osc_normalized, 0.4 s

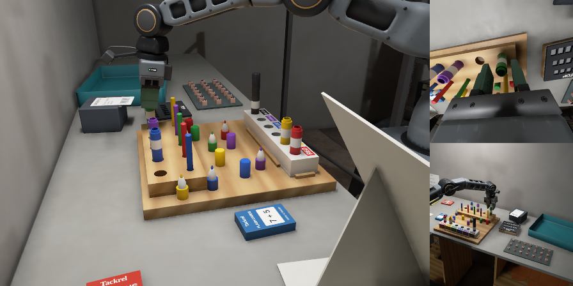R 641 -286 127, 16 1 -99, 7 -100 0, 36. Base. Camera 610 550 386, -14 -90 -42, -99 16 -2

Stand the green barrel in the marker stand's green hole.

[0.000, 0.000, -0.079, 0.000, 0.000, 0.000, 0.23, 0.000, 0.000, 0.000]
